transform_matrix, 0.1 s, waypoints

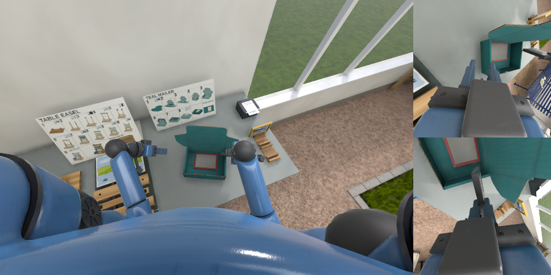R 417 -109 188, 36 -1 -93, 93 -1 36, 11. L 415 249 180, 36 -50 -79, -22 -86 45, 30. Base. Camera 96 5 887, 50 3 -86, 7 -100 0
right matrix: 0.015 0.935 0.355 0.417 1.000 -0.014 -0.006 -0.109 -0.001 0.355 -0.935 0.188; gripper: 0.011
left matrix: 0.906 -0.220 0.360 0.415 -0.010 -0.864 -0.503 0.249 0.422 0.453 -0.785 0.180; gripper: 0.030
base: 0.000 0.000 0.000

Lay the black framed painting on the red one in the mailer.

right matrix: 0.011 0.851 0.526 0.414 1.000 -0.012 -0.001 0.003 0.005 0.526 -0.851 0.174; gripper: 0.000
left matrix: 0.905 -0.220 0.365 0.416 -0.010 -0.867 -0.498 0.248 0.426 0.447 -0.787 0.179
